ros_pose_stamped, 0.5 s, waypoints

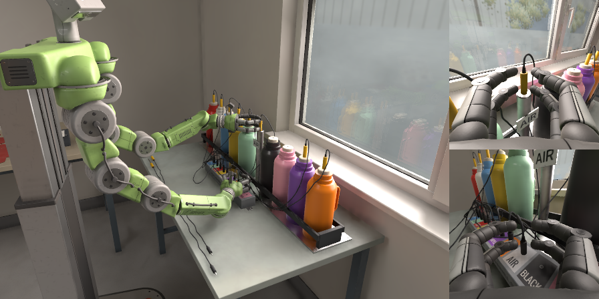R 605 177 89, 55 84 -1, 84 -55 0, 20, tips 18 -18 130, 18 18 130, -18 18 131, -18 -18 131. L 711 249 312, 91 -41 0, -41 -91 -2, 21, tips 18 19 147, 18 -18 146, -18 -18 146, -18 19 147. Base. Camera 233 -1089 791, 22 89 -39, 97 -24 -1
right_pose: {position: {x: 0.6052, y: 0.1768, z: 0.0889}, orientation: {x: -0.627, y: -0.338, z: -0.618, w: 0.333}}
right_gripper: {position: 0.0204}
right_thumb: {thumb_x: 0.0181, thumb_y: -0.0182, thumb_z: 0.1303}
right_index: {index_x: 0.0184, index_y: 0.0183, index_z: 0.1303}
right_middle: {middle_x: -0.0184, middle_y: 0.0180, middle_z: 0.1305}
right_ring: {ring_x: -0.0184, ring_y: -0.0181, ring_z: 0.1306}
left_pose: {position: {x: 0.7109, y: 0.2486, z: 0.3119}, orientation: {x: 0.690, y: -0.156, z: 0.692, w: 0.140}}
left_gripper: {position: 0.0210}
left_thumb: {thumb_x: 0.0180, thumb_y: 0.0186, thumb_z: 0.1466}
left_index: {index_x: 0.0184, index_y: -0.0184, index_z: 0.1465}
left_middle: {middle_x: -0.0184, middle_y: -0.0179, middle_z: 0.1463}
left_ring: {ring_x: -0.0184, ring_y: 0.0188, ring_z: 0.1466}
base: {forward: 0.0000, left: 0.0000, turn_left: 0.000}

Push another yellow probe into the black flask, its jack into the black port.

right_pose: {position: {x: 0.5507, y: 0.0821, z: 0.0838}, orientation: {x: -0.669, y: -0.461, z: -0.513, w: 0.278}}
right_thumb: {thumb_x: 0.0181, thumb_y: -0.0183, thumb_z: 0.1302}
right_index: {index_x: 0.0184, index_y: 0.0187, index_z: 0.1300}
right_middle: {middle_x: -0.0184, middle_y: 0.0178, middle_z: 0.1303}
right_ring: {ring_x: -0.0184, ring_y: -0.0179, ring_z: 0.1304}
left_pose: {position: {x: 0.6156, y: 0.3431, z: 0.3179}, orientation: {x: 0.674, y: -0.233, z: 0.666, w: 0.221}}
left_gripper: {position: 0.0216}
left_thumb: {thumb_x: 0.0184, thumb_y: 0.0181, thumb_z: 0.1467}
left_index: {index_x: 0.0184, index_y: -0.0184, index_z: 0.1468}
left_middle: {middle_x: -0.0184, middle_y: -0.0183, middle_z: 0.1463}
left_ring: {ring_x: -0.0184, ring_y: 0.0194, ring_z: 0.1468}
base: {forward: 0.0000, left: -0.0001, turn_left: 0.000}
